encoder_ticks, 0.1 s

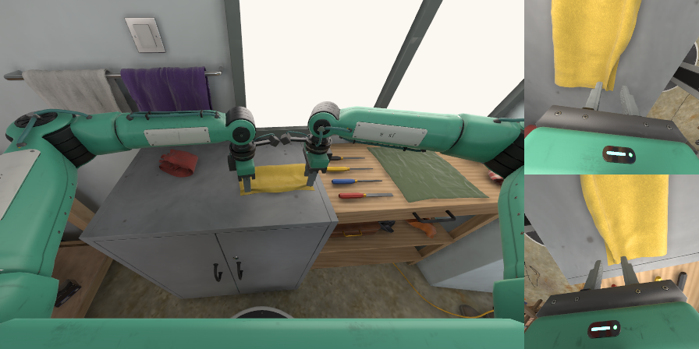R joints 98 40 -97 109 -84 87 -22, 541 -156 951, -1 0 -100, 100 1 -1, 34. L joints 95 27 -93 108 94 -87 1, 516 49 950, 0 -1 -100, -98 -18 0, 35. Torso joints 580. Base. Head 0 45. Camera 137 -1 1373, 70 0 -71, 0 -100 0
3163,2504,947,3292,1088,3037,1802,34,3129,2357,993,3282,3114,1055,2063,35,580,0,0,2048,2048,2559

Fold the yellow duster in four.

3168,2490,946,3266,1097,3050,1885,34,3131,2360,999,3291,3113,1059,2166,35,580,0,0,2048,2048,2559
